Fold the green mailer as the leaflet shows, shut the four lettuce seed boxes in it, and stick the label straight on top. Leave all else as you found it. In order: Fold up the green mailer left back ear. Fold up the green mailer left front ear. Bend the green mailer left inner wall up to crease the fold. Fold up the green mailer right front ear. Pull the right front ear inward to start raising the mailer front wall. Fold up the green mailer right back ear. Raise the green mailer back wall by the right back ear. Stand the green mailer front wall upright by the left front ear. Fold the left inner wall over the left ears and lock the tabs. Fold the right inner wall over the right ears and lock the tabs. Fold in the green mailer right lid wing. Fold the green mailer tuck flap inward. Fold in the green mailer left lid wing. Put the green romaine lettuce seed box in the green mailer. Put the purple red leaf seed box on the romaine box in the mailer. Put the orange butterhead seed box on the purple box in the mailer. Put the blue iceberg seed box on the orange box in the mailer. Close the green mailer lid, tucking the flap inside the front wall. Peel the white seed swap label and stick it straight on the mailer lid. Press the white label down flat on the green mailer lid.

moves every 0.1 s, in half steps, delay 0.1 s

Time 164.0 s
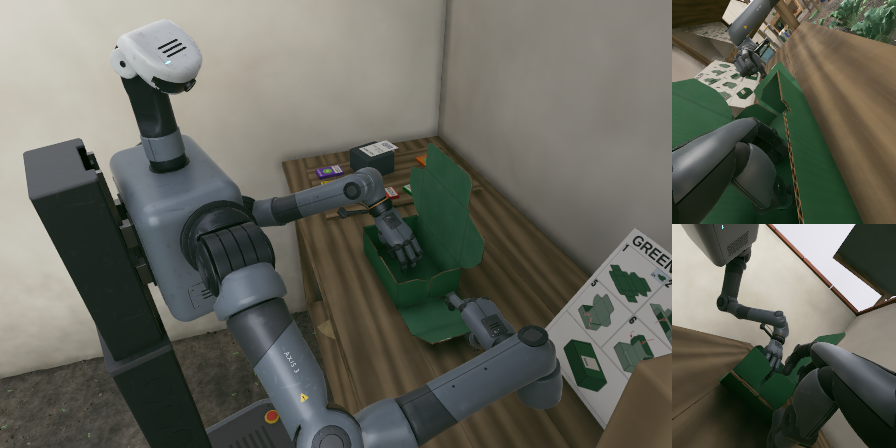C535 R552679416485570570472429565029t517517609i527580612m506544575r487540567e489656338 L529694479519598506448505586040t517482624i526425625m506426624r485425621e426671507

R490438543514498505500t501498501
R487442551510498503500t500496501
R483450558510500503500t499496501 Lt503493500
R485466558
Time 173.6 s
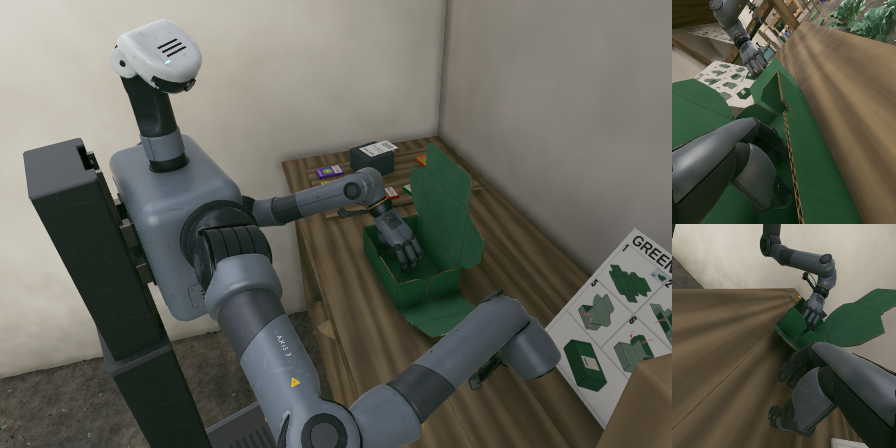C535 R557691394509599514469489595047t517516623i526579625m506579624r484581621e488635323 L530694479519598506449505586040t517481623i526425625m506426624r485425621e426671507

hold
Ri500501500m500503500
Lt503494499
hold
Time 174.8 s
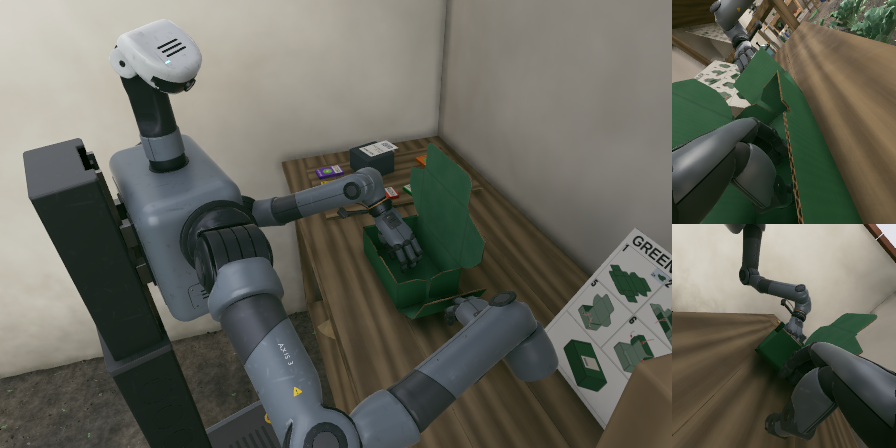C535 R552683408496591541470460586053t516513624i527581625m506583624r484581621e488643328 L530694479519598506449505586039t517481624i526425625m506426624r485425621e426671507

R481448574514498521500m500498500
R478460584515498515500
R476476589521500510500
R476494591527500510500e501542534
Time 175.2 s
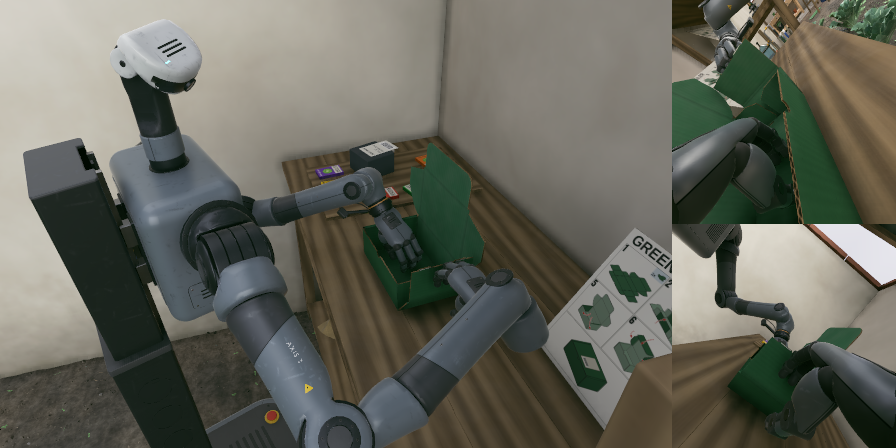C535 R547672425484584552475445580051t516513624i527581625m506580624r484581621e492646332 L529694479519598506449505586039t517481624i526425625m506426624r485425621e426671507

R478510584531500509500m500501501e498550540
R483524572529500509500 Lt503495499
R485532560525502508500
R488532545516502505500
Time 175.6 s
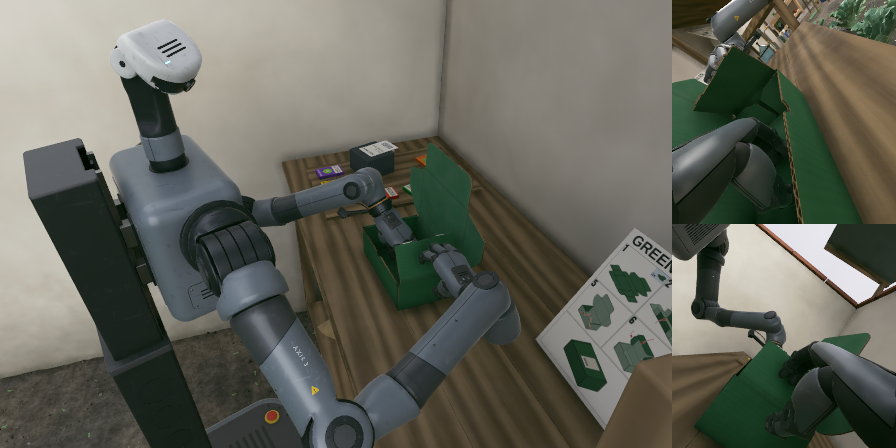C535 R541675444478568570480427565051t516513624i527581625m506580625r484581621e491658342 L530694479519598506449505586039t517481623i526425625m506426624r485425621e426671507

R493526535504500496500m500501500 Lt503495500
R496516524484502481500
R498510518469504471500
R499510516465504467500
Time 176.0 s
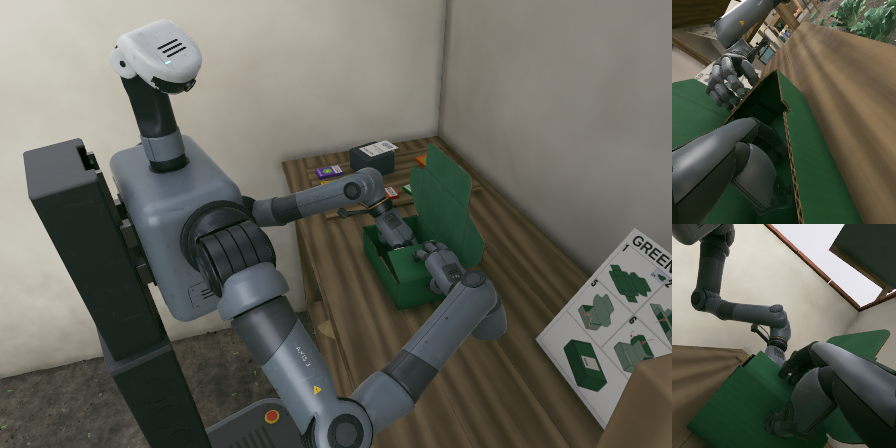C535 R540679449487575564473435571052t517512624i527581625m506581625r484581621e492658342 L530694479519598506449505586040t517482623i526425625m506426624r485425621e426671507

R501512516466506463500e525450470
R505514516470510455500e519450468
R507514515471514450500i500499500e514454473
R507514515473514448500t500501499e510466481
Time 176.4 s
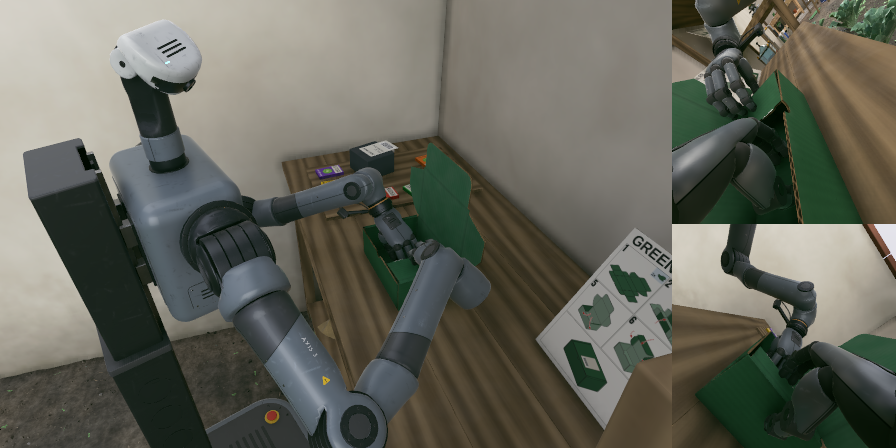C535 R541681451517588545462464585053t517512624i527582625m506581625r484581621e496648337 L530694479519598506449505586039t517481623i526425625m506426624r485425621e426671507

R507514513475516448500e501488492
R511514511481518452500i500498500e484520503
R515514511486520453500t499502500e469548517 Lt503494501
R517514510486520453500e460566526
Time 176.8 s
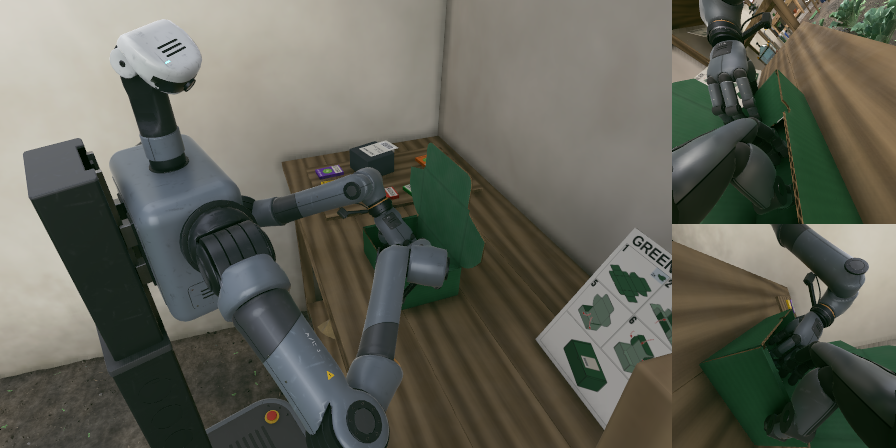C535 R543684453552581528464490593053t517511623i527581625m506581625r484581621e494650337 L530694479519598506449505586039t517481624i526425625m506426624r485425621e426671507

R515512507488516461500t499503500
R511508505494510478500i500498500
Rt500503500 Lt504495499
hold
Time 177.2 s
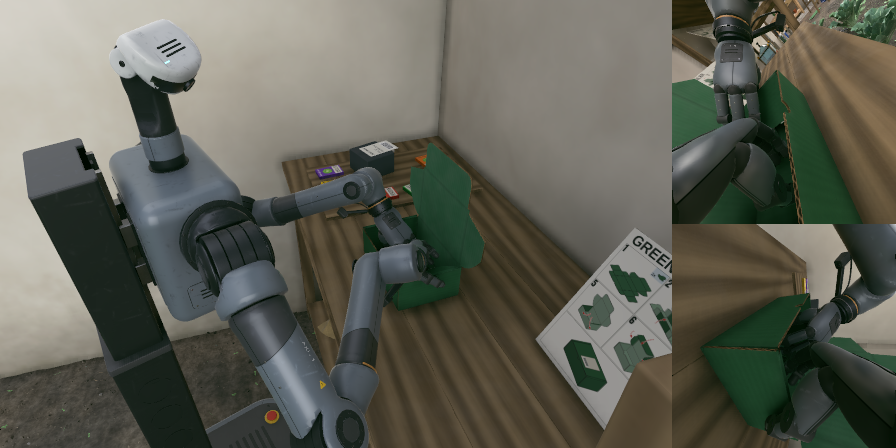C535 R545684454567571520471501596053t517512623i527581625m506581625r484581621e489658341 L529694479519598506449505586038t517480624i526425625m506426624r485425621e426671507

R506502499 Lt504496499
Ri500499500m500498500r500498500
R506508497497500508500t500501500m500493500r501493500
R507516493492500519500t500503500m500495500r501494500
R509520489488502525500t501514499i499492499m500498499
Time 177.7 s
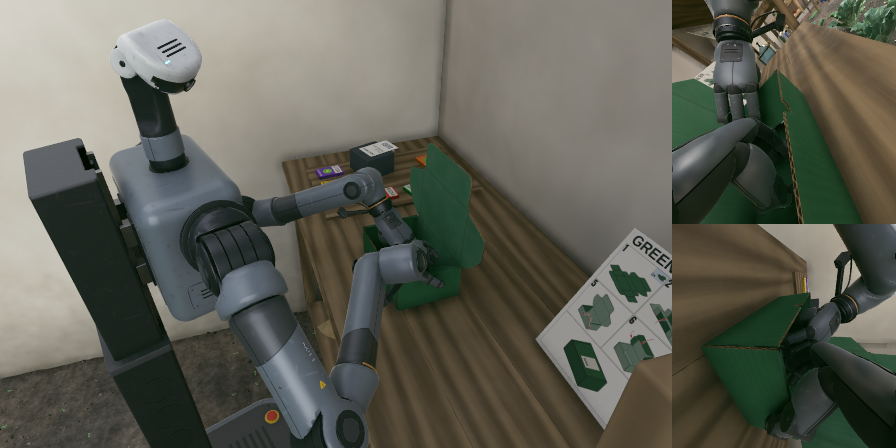C535 R545685453565574519471501596050t517513623i527581625m506577625r485577621e491657341 L530694479519598506449505586039t517481623i526425625m506426624r485425621e426671507

R507520489488502527500t500508500i500495500m500502500 Lt503496500
R503520490488502527500t500506500i500495500m500500499r500497500
R501518492488502527500t500504500i500494500m500498500r500496500
R499516494486504525500m500497500
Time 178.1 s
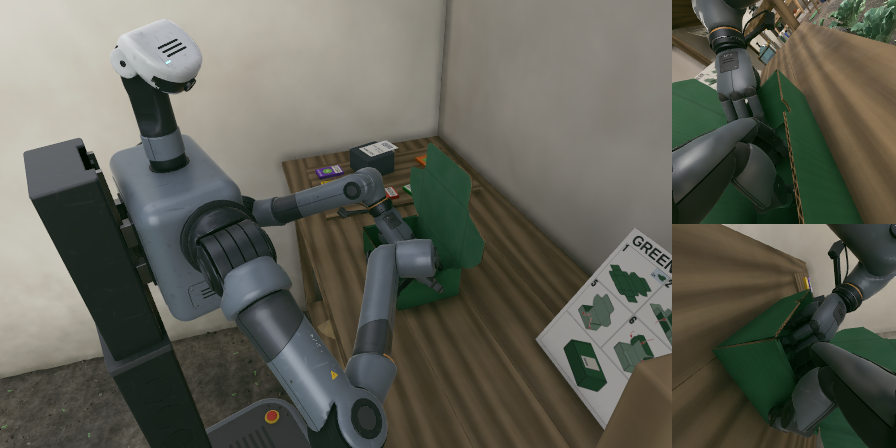C535 R545689451549586511472504596038t517522623i526577625m506577624r485573621e498653342 L530694479519598506449505586039t517481623i526425625m506426624r485425621e426671507

R498516496486504523500t500503500m500497501r500497500
R494514497486502523500t500503500i500496500m500497500r500497500 Lt503496500
R492514499484502524500i500496500m500497500r500497500
R496510498490502517500t500503499i500495499m500497499r500497500
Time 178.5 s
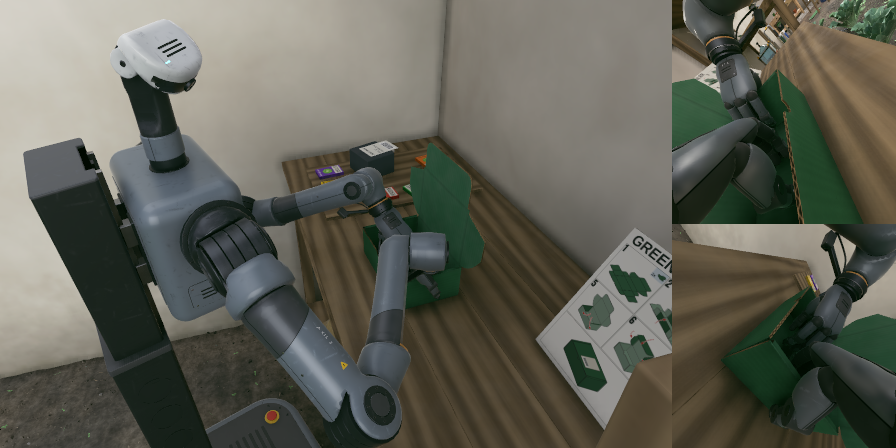C535 R544692449534594500474509596031t517525623i526573625m506573624r485569621e503651346 L530694479519598506449505586039t517481623i526425625m506426624r485425621e426671507

R500504500t500504499i500495499m500497499r500497500
Rt501505499i500495499
R502502500t501506499m500498500r500498499 L502502500500500500500
Rt501507499i500495499m500498500r500497499
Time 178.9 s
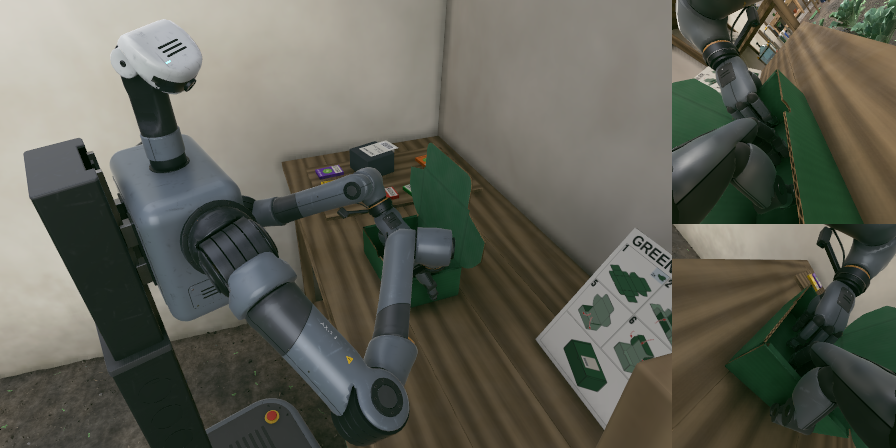C535 R543693449529596497474511596028t517526623i526571624m506570624r486567621e504651347 L530694479519598506449505586039t517481624i526425625m506426624r485425621e426671507

Rt501508498i500494499m500498500r500498499
Rt501510498i499493499m500497500 Lt499500500
Rt501511498 L500502500
R500502500498500502500t501508498r500499500 L500504500t499501500
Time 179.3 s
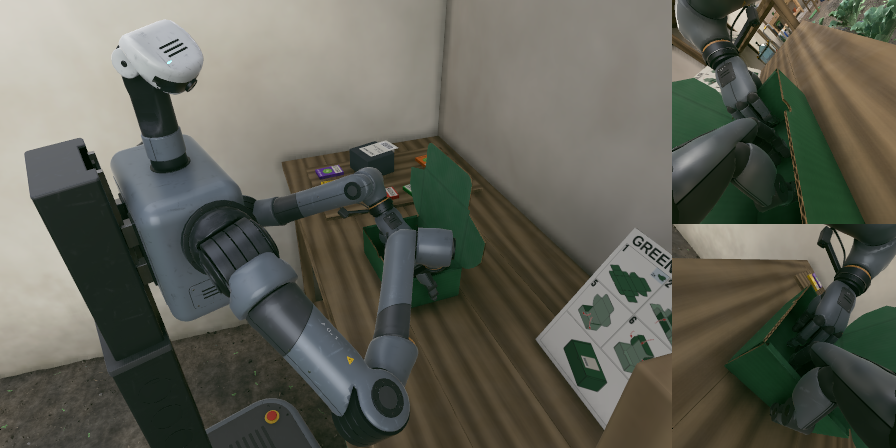C535 R543693449528596497474511596026t517527623i526570624m506569624r486566621e504651347 L530694479519598506449505586037t519478624i526425625m506426624r485425621e426671507

R496504498493500511500t501505499i500496500m500499500 L500508500496500500500t499502500
R492506499490502517500t501503500i500497500 L500512502
R492508501t501502500i500498500m500501500 L500514502496500500500t499502500
R496508502496500504500t501502500
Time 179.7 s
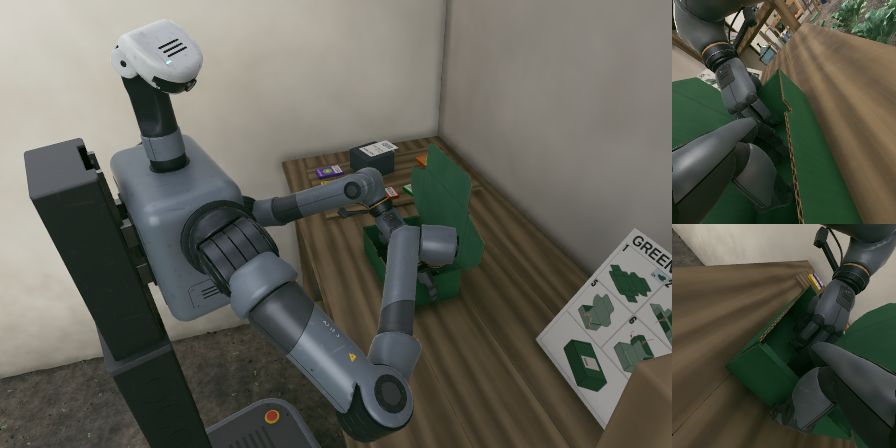C535 R542693448522597492474513596027t516526623i526570625m506569624r486566621e506650349 L530694479519598505449506586037t518479623i526425625m506426624r485425621e426671507

Ri500499500
Rt501502500r500501500 Lt499503501
Rt501501500
hold
Rt502505499m500499500
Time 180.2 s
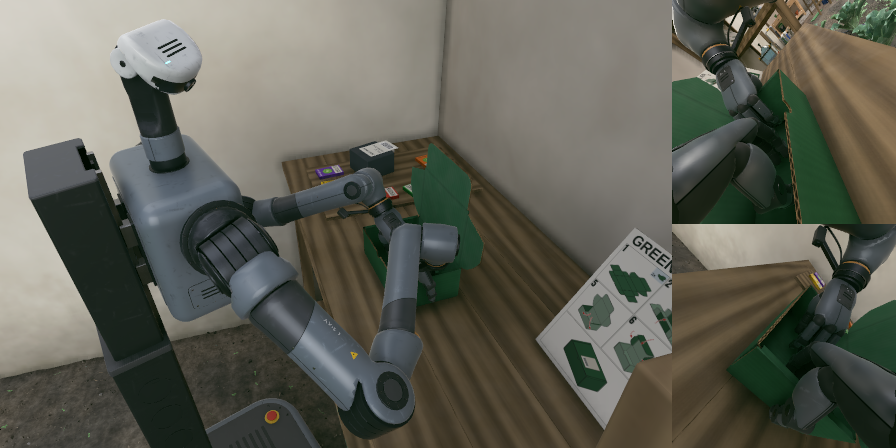C535 R542694448521597492474514596029t516524624i526570625m506570624r486567621e506650350 L530694479519598504448506585038t517480623i526425625m506426624r485425621e426671507

Rt503516496i499493498m500496499r500498500 Lt500504501
Rt504527491i499487496m500493498r500497499
Ri499487496r500497499
Rt504527491i499486496m500493498r500497499
Ri499486496m500493498 Lt500504501
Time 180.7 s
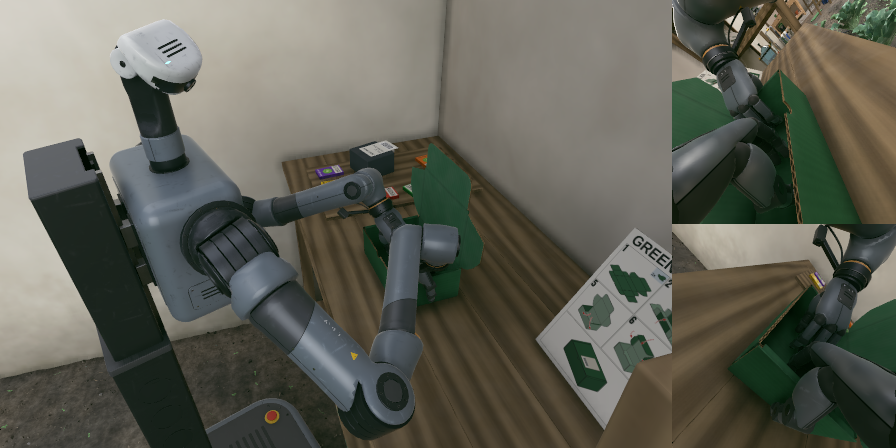C535 R542694448521597492474514596022t517528623i525567624m506567624r486565620e506650349 L530694479519598504448506585039t517481624i526425625m506426624r485425621e426671507

Rt504527490
R499502506t504528489i499486496m500493498r500497500
Ri499486496m500493498
R499500508t504526490i499486496m500493498r500497499 Lt501500500
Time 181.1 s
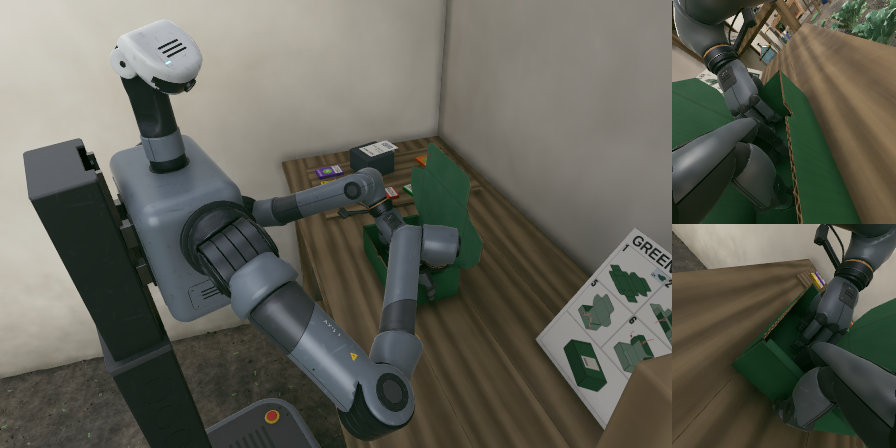C535 R542694447521597491474514596009t516536621i525562623m506562623r486562620e506650349 L530694479519598505448506585043t515485624i526425625m506426624r485425621e426671507

R499498508502500502500t505525490i499487496m500493498r500497499 Lt502498500
R500498502510498503500i499487495r500498500 L500514504t503495500
R504498496518496504500t504523490i499485495m500493498 L500514502t504494500
R505498493523496506500t504523490m500492498r500498500 Lt504493499
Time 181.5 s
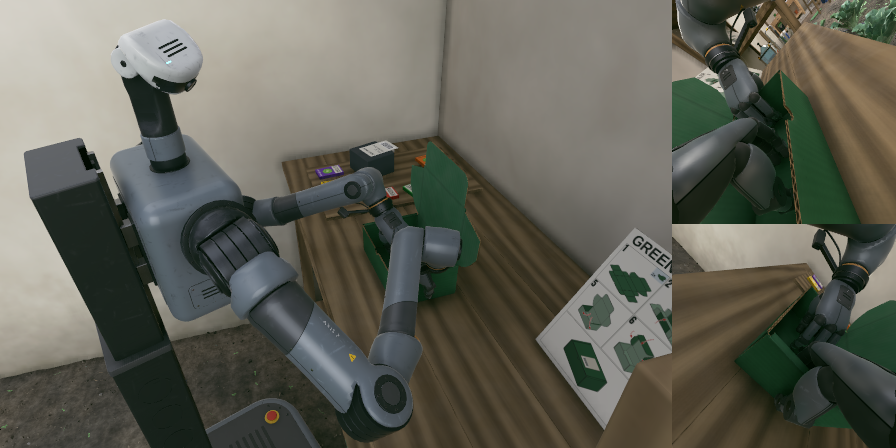C535 R542694448519598498472507596004t517540621i525560623m506561623r486561620e504651347 L530694480519598505448506585044t515486624i526425625m506426624r485425621e426671507

R505498493523496506500t503515494i499488496m500494498 Lt504493499
R505498493523496506500t503513495i499489496 Lt505492499
R505498493521496506500t503515494i499487495m500492497r500496499 Lt505492500
R505498493514498505500t504518492i499485494m500491496 Lt505492500
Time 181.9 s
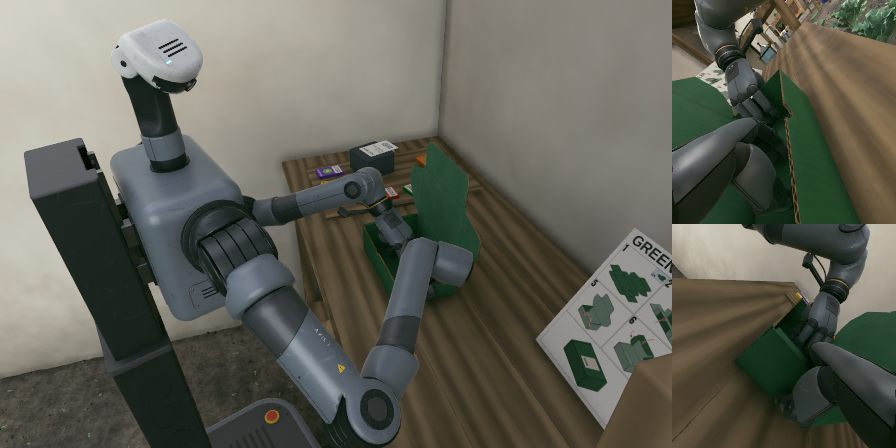C535 R542694447514598513470492595004t517540621i525561624m506561624r486561621e500651344 L530694480519598505448506585042t515484623i526425625m506426624r485425621e426671507

Rt504521490i499483493m500490495r500495498 L500512496t505492500
R500500502492502497500 Lt505493500
R499502506477504494500t504522490i499483493m500490495
R497502510471506493500 L498514500t506493500
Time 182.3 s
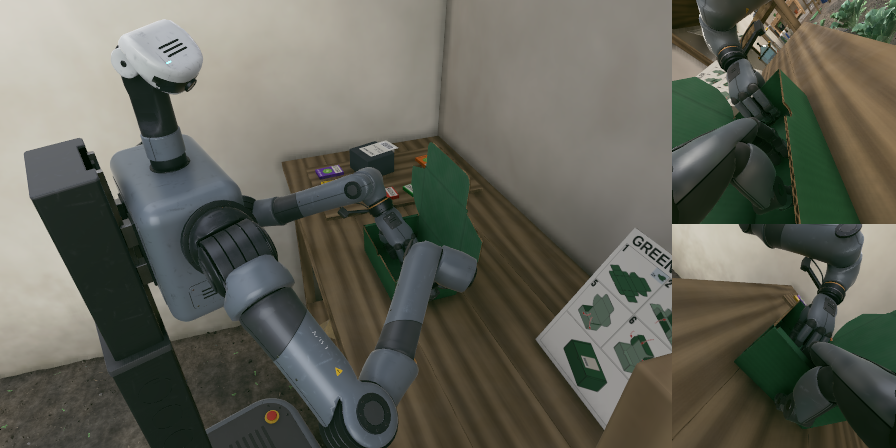C535 R542694447515598510470495595003t517540621i525560624m506560624r486560620e501651344 L530694480519598505449506586040t516482623i526425625m506426624r485425621e426671507

R497504510473506492500
R499504508484504495500 L500514498
hold
Rt504525489i499486495
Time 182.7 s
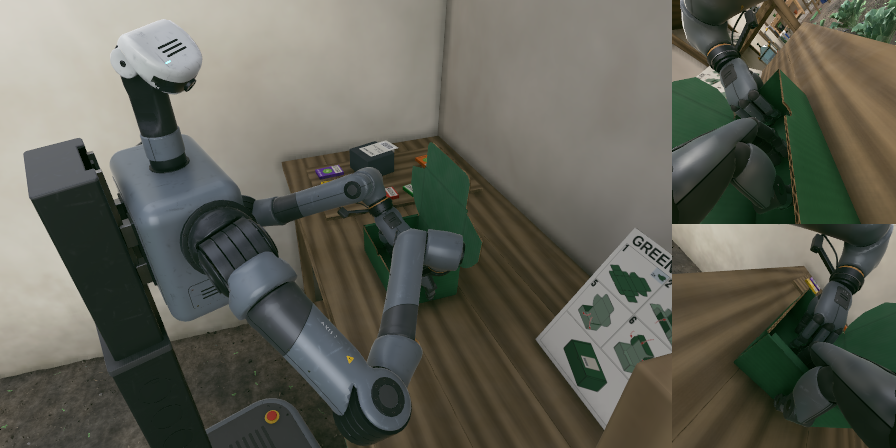C535 R542694447519598497473509596004t517539622i525559624m506559623r486559620e504650347 L530694480519598505449506586040t516481624i526425625m506426624r485425621e426671507

hold
Rt503518493i499490496m500494497r500498499 Lt507493499
Rt501505498i500497499m500498499r500499500
Rt500500499i500501500m500501500r500501500
Rt500499500i500502500m500502500r500502500
Rt500499500i500502500m500502500r500503500
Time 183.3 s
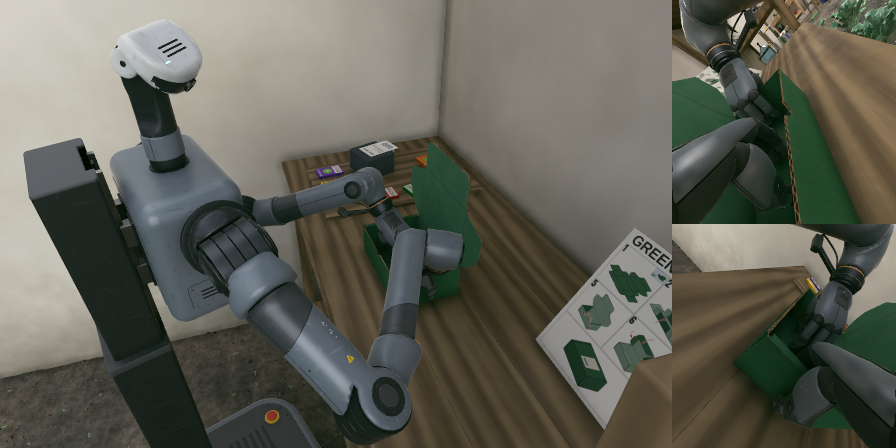C535 R542694447519598497473508596007t516536622i525560624m506560623r486559620e505650347 L530694480519598505449506586038t518480623i526425625m506426624r485425621e426671507

Rt500499500i500502500m500503500r500503500 Lt505495500
Rt500494500i501506500m500506500r499506500
Rt501491501m500505501r500506501 Lt503497501
Ri500504501m500504501 Lt502498501
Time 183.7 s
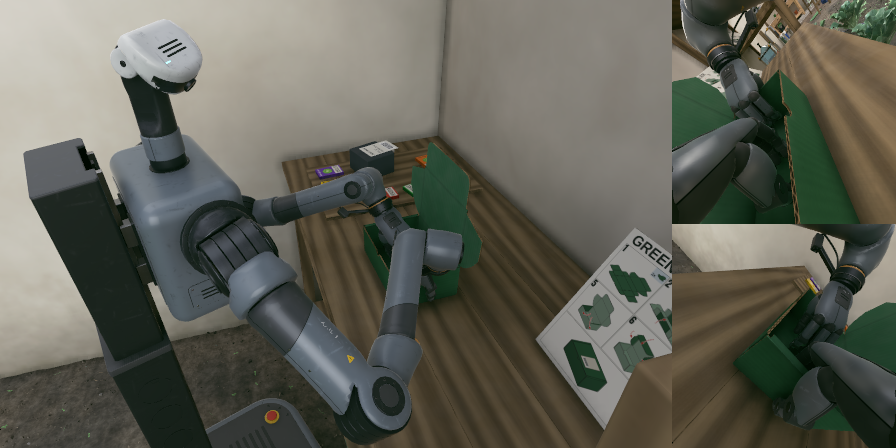C535 R542694448519598497473508596016t516531622i525564624m506565623r486565620e505650347 L530694480519598505449506586036t520477623i526425625m506426624r485425621e426671507

Rt500496501i500502501r500502501 Lt501499501
R504500500502500496500r500501500 Lt501500500
R511492505514500475500i500501500m500501500r500501500 Lt500501500
R517484508526500451500 Lt500502500
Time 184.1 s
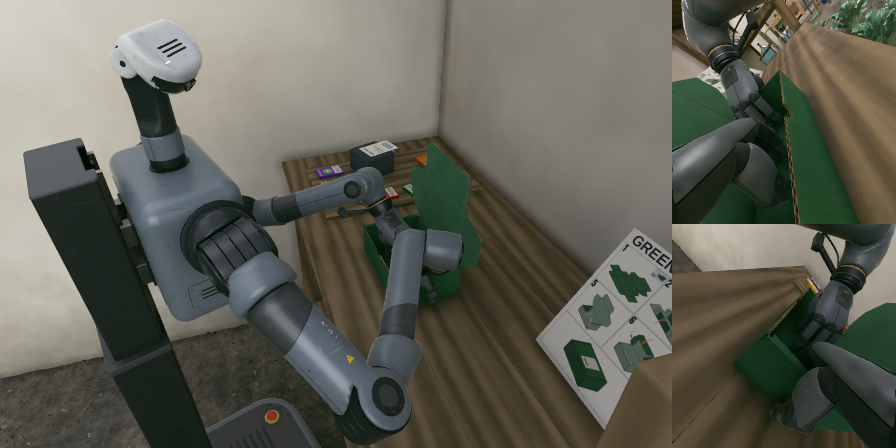C535 R542694448523597499473508596025t517525623i525567625m506567624r486568621e503650345 L530694479519598505448506585036t519478624i526425625m506426624r485425621e426671507

R517482508527498441500
R517484506524498437500e429536474 Lt499502501
R517488506522500436500e416550486 Lt500502501
R514492503517500442500e415552498 Lt499502501
